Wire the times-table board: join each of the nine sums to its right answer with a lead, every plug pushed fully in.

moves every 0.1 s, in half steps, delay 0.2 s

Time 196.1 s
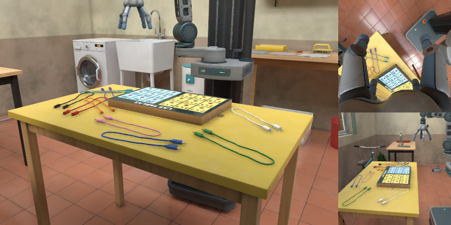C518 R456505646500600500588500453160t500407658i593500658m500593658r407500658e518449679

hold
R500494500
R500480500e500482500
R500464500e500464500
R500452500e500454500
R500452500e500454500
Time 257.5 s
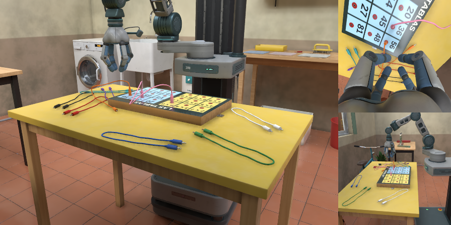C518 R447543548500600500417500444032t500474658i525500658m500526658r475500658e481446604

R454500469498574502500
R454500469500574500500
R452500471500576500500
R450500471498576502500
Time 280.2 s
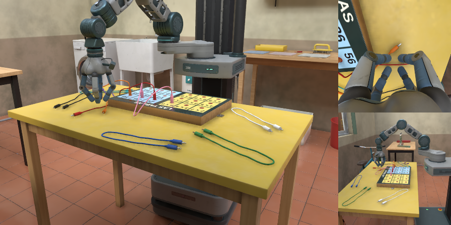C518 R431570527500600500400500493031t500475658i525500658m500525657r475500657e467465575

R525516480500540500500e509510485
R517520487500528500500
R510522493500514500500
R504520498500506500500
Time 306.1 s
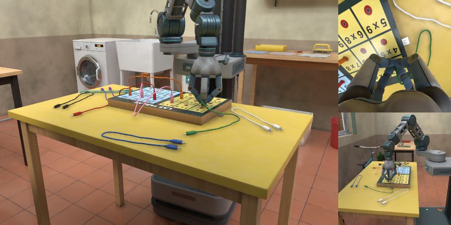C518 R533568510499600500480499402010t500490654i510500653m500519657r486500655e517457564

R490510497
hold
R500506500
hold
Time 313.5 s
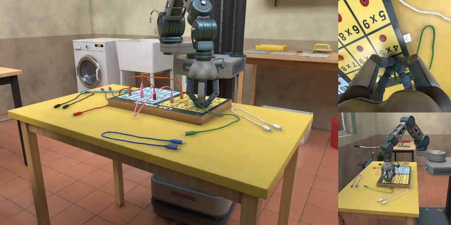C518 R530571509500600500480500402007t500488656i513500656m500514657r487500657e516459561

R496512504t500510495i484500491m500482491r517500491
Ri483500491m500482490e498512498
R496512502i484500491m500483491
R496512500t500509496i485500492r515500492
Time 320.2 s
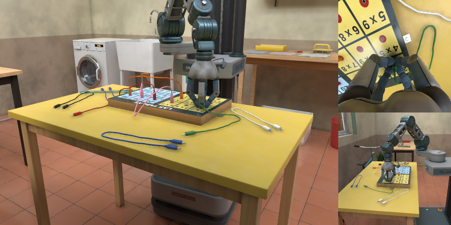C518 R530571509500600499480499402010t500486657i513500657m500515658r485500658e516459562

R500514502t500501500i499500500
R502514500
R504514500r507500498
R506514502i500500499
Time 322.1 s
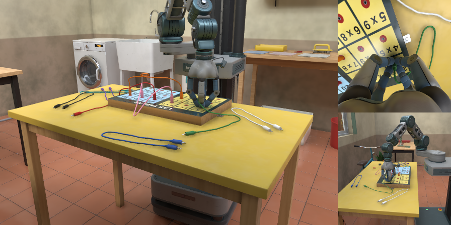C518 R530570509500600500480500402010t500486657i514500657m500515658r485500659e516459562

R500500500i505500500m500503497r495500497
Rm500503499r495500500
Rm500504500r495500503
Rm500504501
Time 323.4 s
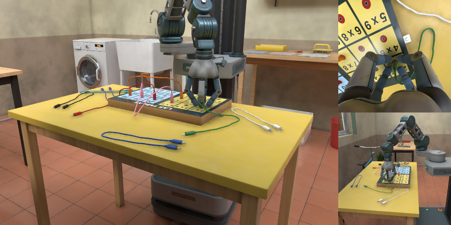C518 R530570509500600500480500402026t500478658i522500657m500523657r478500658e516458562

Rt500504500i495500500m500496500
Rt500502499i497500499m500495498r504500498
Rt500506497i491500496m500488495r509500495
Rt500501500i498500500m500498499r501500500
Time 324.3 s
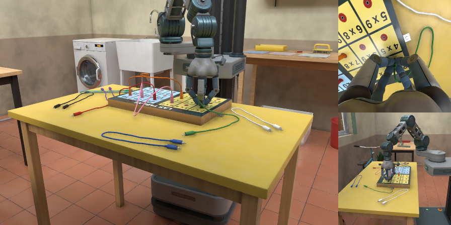C518 R530568509500600500480500402007t500487656i513500657m500513657r487500657e515458563

Rr514500492
Rt500508496i487500493m500485492
Rr513500493
hold
R502500500
hold
R502504500m500486492
R500508500t500507496
R500514500
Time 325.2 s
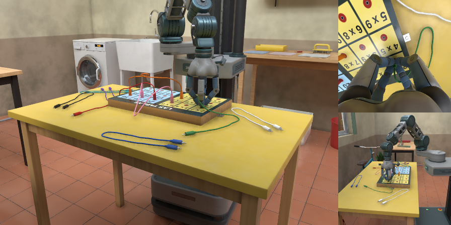C518 R530568509500600500480500402007t500487656i513500657m500513657r487500657e515458563

R500520500
R500526500t500509495i485500491m500483491r515500491
R500528498t500512494i481500489m500479488r520500489
R500530498t500515492i477500486m500476485r523500485
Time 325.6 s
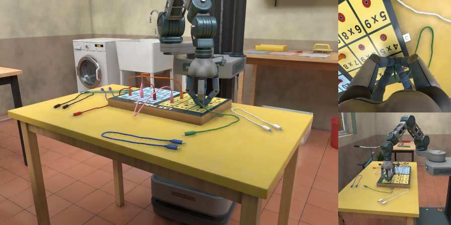C518 R530569508500600500480500402007t500487656i513500656m500513657r487500657e515458562

Rt500517490i473500482m500472481r528500482
R502528498t500518490i472500482m500471481r529500481
R504528500t500519489i471500481m500470480r529500480
R504528502t500520488i470500479m500469478r530500478
R504528504
R502528504r530500479
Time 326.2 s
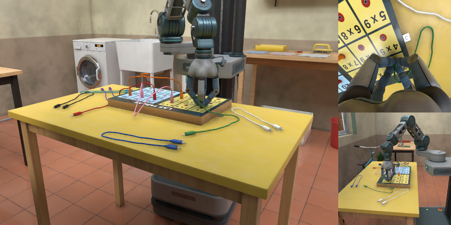C518 R530569508500600499480499402005t500488655i512500656m500512656r488500656e516458562

R500528504m500468478r531500478
R498528504i469500478m500467477r532500478
R496528502
R496528500
R498528498
R500528498
R502528498
R504528498
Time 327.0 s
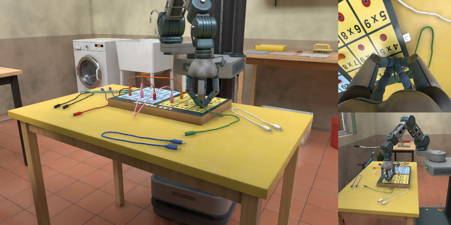C518 R530569508500600500480500402005t500488655i512500656m500512656r488500656e515458562

R502534500
R500538502
R500540502
R500538502
R500528502
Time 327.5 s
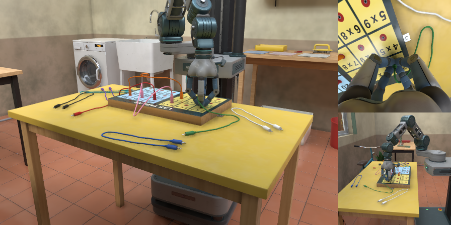C518 R530569508500600499480499402005t500488655i512500656m500512656r488500656e516458562

R500518502e500514498
R500512502
R500508502
hold
hold
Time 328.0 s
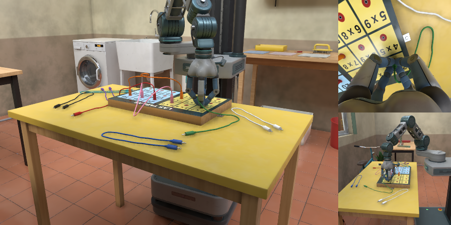C518 R530569508500600500480500402005t500488655i512500656m500513656r488500656e515459563

R502502500i470500479m500469478r530500478
R502498500
Rt500519489i471500480m500469479r530500479
Rt500518489m500470479r529500480
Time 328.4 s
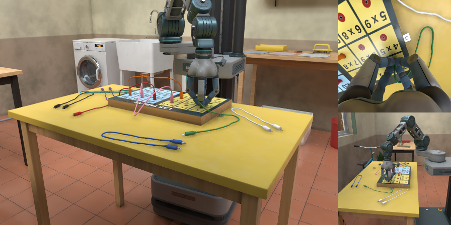C518 R530569508500600500480500402006t500488655i512500656m500513656r488500656e515459563

R500498500i472500481m500470480
Rt500517490i473500482m500471481r528500481
Rm500472481r527500482
Rt500510494i482500489m500481488r518500488
R502500502t500497499i499500497m500498496r501500497
Rt500488502i511500501m500511501r488500501
Rt500487502i513500501m500513501r487500501
R500500500t500488502i513500502m500514502r486500502
R498500500t500496500i506500501m500511501r494500501
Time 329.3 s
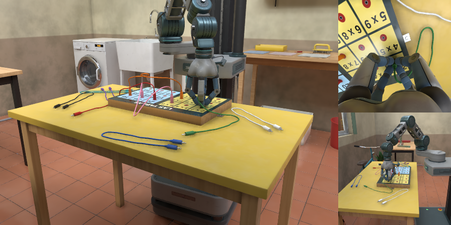C518 R530569509500600500480500402022t500478657i520500656m500520657r480500656e515459563

R498498500t500499500
R500492500t500501500r501500500
R500484500
R500476500m500501500
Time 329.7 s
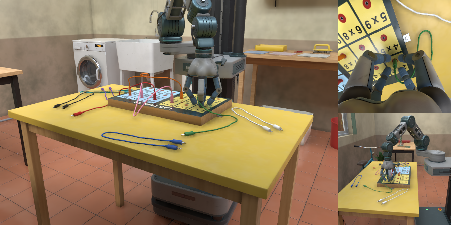C518 R530568509500600500480500402036t500474657i526500657m500529657r474500657e515458563

R498474500m500500501
R498474500m500499500
R500454500m500498500
R500428498500496500500m500497500
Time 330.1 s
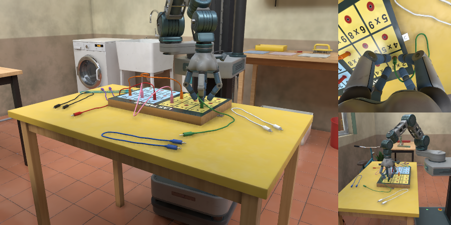C518 R530563509500600500480500402036t500474657i526500657m500530658r474500657e515456565

R499418492500484500500m500497500
R497424484500472500500m500497500
R496450472502452500500
R496474464502436500500
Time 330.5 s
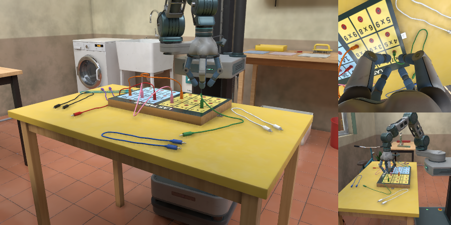C518 R530549507500600500488500401033t500474657i526500657m500527658r474500657e513451569

R495494458500426500500
R493500456500424500500
R491500457500424500500
R493500454500424500500e502528468
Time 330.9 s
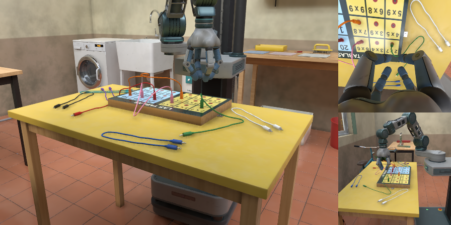C518 R529544499500600501541501409032t500474657i526500657m500525658r474500657e514453564

R493502454498424500500
R491502455498424500500
R491500451498424500500
R492500448500424500500
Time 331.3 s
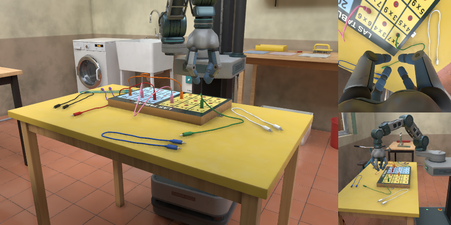C518 R527544490500600501579500438032t500474657i526500657m500525658r474500657e514457559

R493504450500424500500
R494512448498424500500
R494530448498424500500
R494552448498424500500
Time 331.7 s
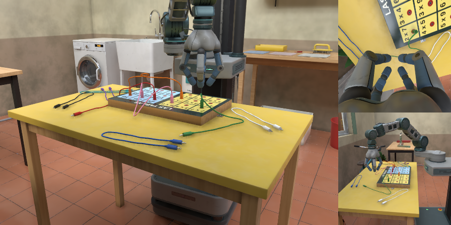C518 R525544480500600501599500490032t500474657i526500657m500525658r474500657e515463550

R496570446498424500500
R497580450498428500500
R499580460498444500500
R498572472498462500500e506558470
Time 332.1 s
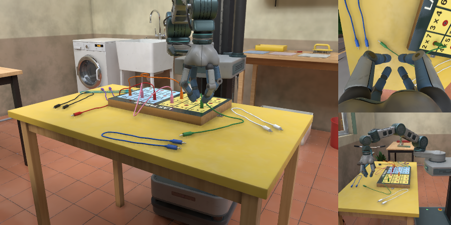C518 R524556468500600501590499544032t500474657i526500657m500525658r474500657e517473539

R499546486498480500500
R500524494
R500508498
R500506500500500502500
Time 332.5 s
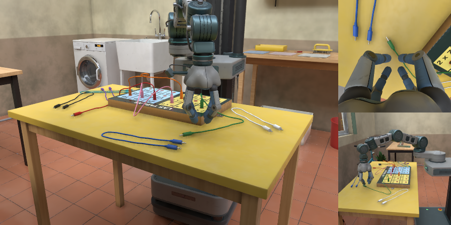C518 R524569463500600501576499565032t500474657i526500657m500525658r474500657e518485532

hold
hold
hold
hold
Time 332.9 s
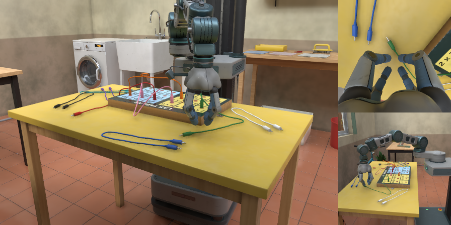C518 R524570463499600501576500565032t500474657i526500657m500525658r474500657e519485532

hold
R496500500498500500500
R490502501
R474506500498498498500
R464510498
R454514499
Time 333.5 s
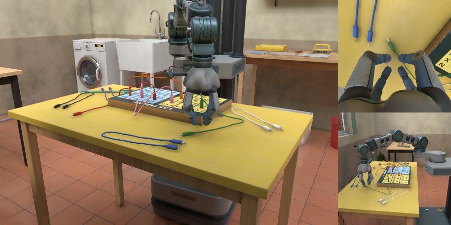C518 R523570463499600500576501565032t500474657i526500657m500525658r474500657e518485533

R456516499500498500500
R470520500
R484522499
R494520500
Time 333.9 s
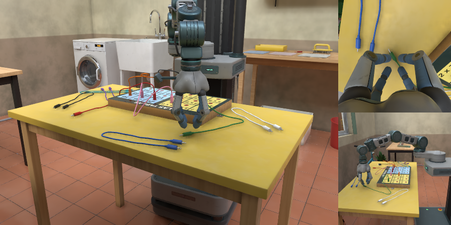C518 R514573463500600500575500566032t500474657i526500657m500525658r474500657e513487532

R498518500
R500514500
R500510500
R500510500
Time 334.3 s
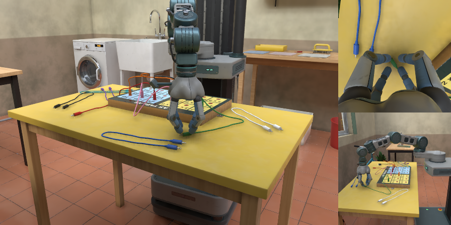C518 R513577463500600500575500566032t500474657i526500657m500525658r474500657e512489532

R500510500i495500500m500495500r505500500
R500506500i490500500
Ri496500500m500495500r505500500
Ri495500500m500494500r505500500
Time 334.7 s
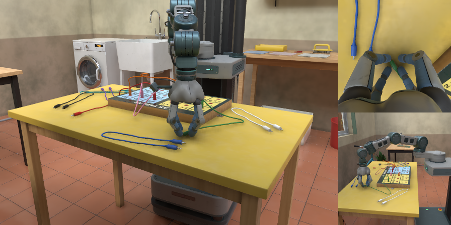C518 R513579463500600499575500566031t500474657i525500657m500525658r475500657e513490531

R500498500i497500500m500499500r505500500
Rt500503499i496500498m500495497r504500498
R500496500t500507497i490500495m500489494r510500494
R500492500t500511495i485500491m500482490r516500490
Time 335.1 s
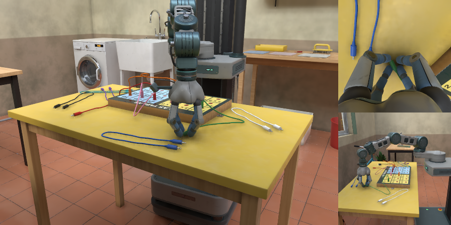C518 R513579463500600499575500566027t500474657i518500657m500521658r480500658e513490531

R500488500t500510495i486500492m500482490r516500491
R500484500i492500495
R500480500t500503499m500482491r516500492
R500478500t500501500
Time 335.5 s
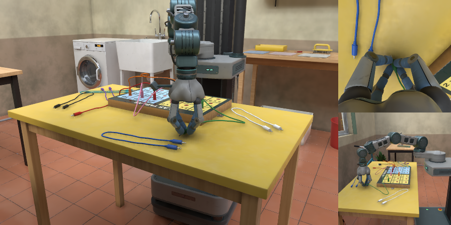C518 R513578463500600499575500566018t500482654i509500652m500519657r483500656e513489532

R500480502i494501497r516501492
R500488500i494501497r515501492
Ri494501497m499483491r515501492
R500500500i494501497m499483491r515502492
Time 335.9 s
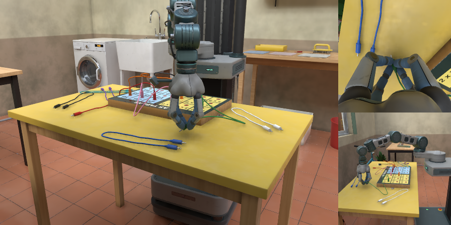C518 R513573463500600499575500566017t500483654i509500652m500518656r483500656e513487532

Rt500501500i494502497m499482491r516502492
Rt500504499i490502494m499477487r521502488
R500498500t500512493i478502484m499465476r532502477
R500496500t500516490i473502479m499460470r538502471
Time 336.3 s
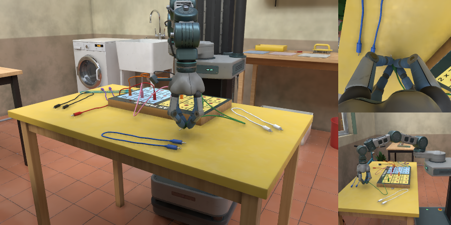C518 R513573463500600499575500566017t500483654i509500652m500518657r483500656e513487532

Ri474502479m499460469r538502470
Rt500514491m500466473r538500471
Rt500512493i480500484m500474480r536500473
Rt500507497i486500491m500481487r529500481
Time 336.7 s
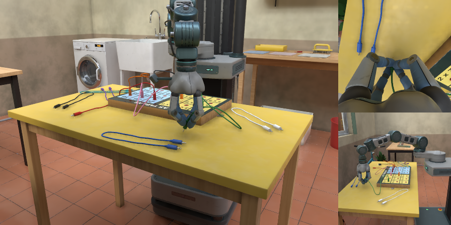C518 R513572463500600499575500566003t500487651i505500649m500509653r481500657e513486532

Rt500506497i487500492m500481487r528500482
hold
Rt500507496i486500491m500479485r529500481
Rt500506497i487500492m500480487r527500483
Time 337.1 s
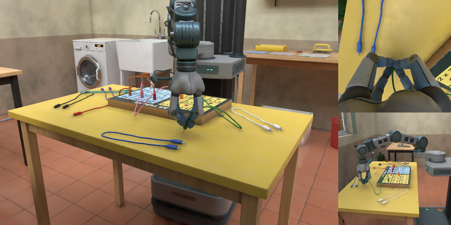C518 R513573463500600499575500566005t500487652i506500650m500511654r481500657e513486532

R500498500t500504498i490500494m500484489r524500485
Rt500502499i492500496m500486491r521500487
Rt500501500i494500497m500488492r519500489
Rt500501500i495500498m500489493r518500490
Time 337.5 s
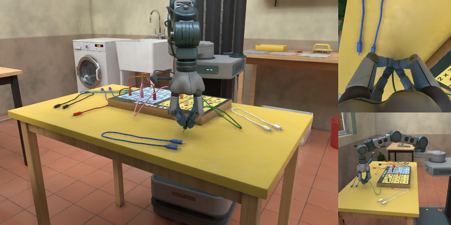C518 R513572463500600499575500566006t500487652i506500650m500511654r481500657e513486532

Rt500501500i496500498m500490494r517500491
Rt500501500r516500491
Rm500490494
Rt500503498i491500495m500486491r520500489
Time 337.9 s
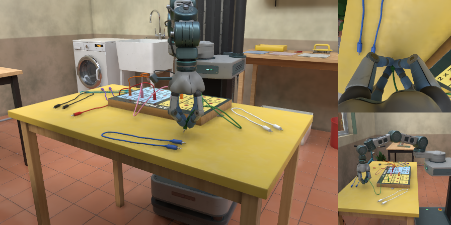C518 R513572463500600499575500566008t500485653i507500651m500512654r482500657e513486532

R500504500t500512492i478500484m500473480r533500477
R500510500502500500500t500519487i470500474m500465470r541500467
R500522500i469500473m500464469r542500465
R500528500t500513492i476500481m500472478r534500476
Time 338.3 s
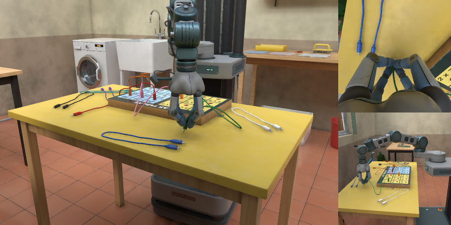C518 R513573463500600500575500566005t500487651i507500650m500511654r482500656e513487532

R500524500t500504498i492500495m500490494r513500494
R498522502t500498501i502500501m500501500r499500500
Rt500496501i504500501m500503500r497500500
R496518502t500493501i506500501m500505500r496500499
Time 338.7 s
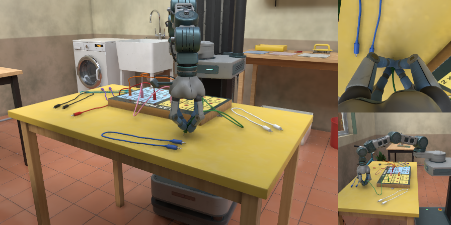C518 R513576463500600500575500566004t500488651i506500649m500512654r481500657e513489531

Rt500487504i516500505m500512501r493500499
R502498500t500483505i521500506m500515502r492500499
R502490500t500488505i516500505m500511502r494500500
R506478500t500496503i508500504m500505502r498500501e500492506
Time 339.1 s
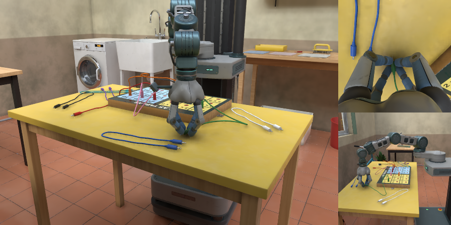C518 R513579463500600500575500566029t500475654i520500654m500523655r473500657e513490531

R526462498i503500502e510488505
R546452497t500504501i498500501m500497501r504500501
R546464497t500501500i499500500m500499500r501500500
R530482498t500509496i485500494m500486494r514500494
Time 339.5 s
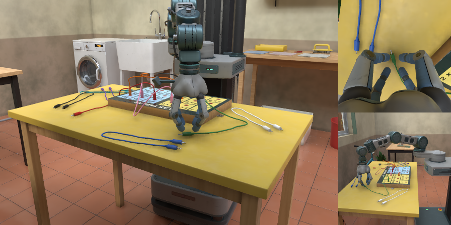C518 R516573463500600500575500566039t500471657i528500657m500528657r471500658e514488532

R516496499t500502499i499500499m500498499r502500499
R510498499t500510496i487500494m500486494r515500494
Rt500514493i480500489m500479489r522500488
Rt500518491i474500485m500474485r527500484
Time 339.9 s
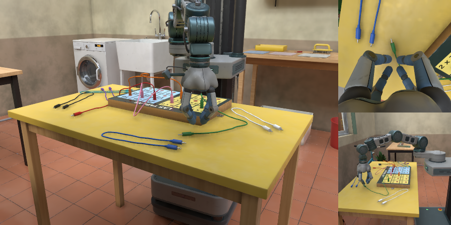C518 R522569462500600500575500566025t500476656i521500655m500521655r479500655e518486532

Rt500492505i511500506m500512506r488500506
Rt500487507r484500508
hold
hold
